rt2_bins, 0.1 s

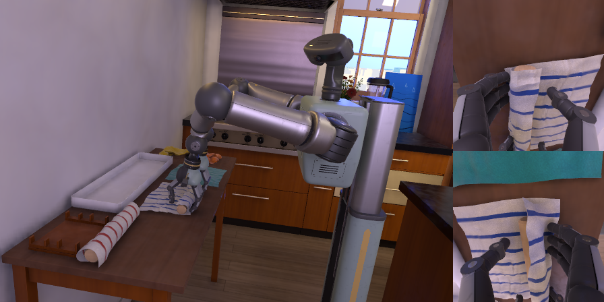R 537 -99 30, 14 -1 -99, -99 1 -14, 64, tips 0 -41 145, 23 40 147, 0 40 147, -23 40 146. L 533 72 30, 16 -1 -99, 99 -1 16, 63, tips 0 41 145, 23 -40 146, 0 -40 147, -23 -40 146. Base. Camera 268 1154 545, 11 -96 -27, -99 -13 8

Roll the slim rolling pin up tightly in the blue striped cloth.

0 123 128 129 129 117 128 126 128 128 128 128 128 128 128 128 128 128 128 128 124 128 130 127 117 128 126 128 128 128 128 128 128 128 128 128 128 128 128 128 128 128
